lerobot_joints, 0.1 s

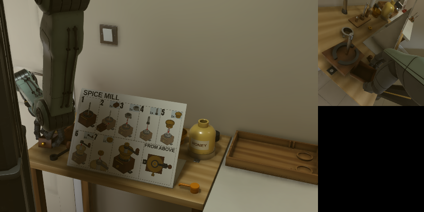R joints -111 14 81 -17 -111 131, -24 438 55, -22 10 -97, 88 -40 -25, 52, tips 20 20 149, 31 91 150, 8 92 150, -14 51 67. Torso joints 837. Base. Camera 75 -983 848, 22 88 -43, 97 -24 2
{"j1.pos": -110.7, "j2.pos": 13.9, "j3.pos": 81.1, "j4.pos": -16.9, "j5.pos": -110.8, "j6.pos": 131.2, "grip.pos": 45, "thumb_x.pos": 19.8, "thumb_y.pos": 20.1, "thumb_z.pos": 148.7, "index_x.pos": 30.5, "index_y.pos": 91.5, "index_z.pos": 150.1, "middle_x.pos": 7.8, "middle_y.pos": 91.6, "middle_z.pos": 149.9, "ring_x.pos": -13.6, "ring_y.pos": 51.1, "ring_z.pos": 67.3, "t1.pos": 837.1, "forward.pos": 0.0, "left.pos": 0.0, "turn_left.pos": 0.0}

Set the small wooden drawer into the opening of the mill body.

{"j1.pos": -113.3, "j2.pos": 10.8, "j3.pos": 83.9, "j4.pos": -20.7, "j5.pos": -107.0, "j6.pos": 135.0, "grip.pos": 32, "thumb_x.pos": 21.6, "thumb_y.pos": 45.8, "thumb_z.pos": 144.3, "index_x.pos": 29.4, "index_y.pos": 77.8, "index_z.pos": 147.9, "middle_x.pos": 8.1, "middle_y.pos": 78.0, "middle_z.pos": 146.6, "ring_x.pos": -13.5, "ring_y.pos": 51.2, "ring_z.pos": 67.3, "t1.pos": 837.0, "forward.pos": 0.0, "left.pos": 0.0, "turn_left.pos": 0.0}
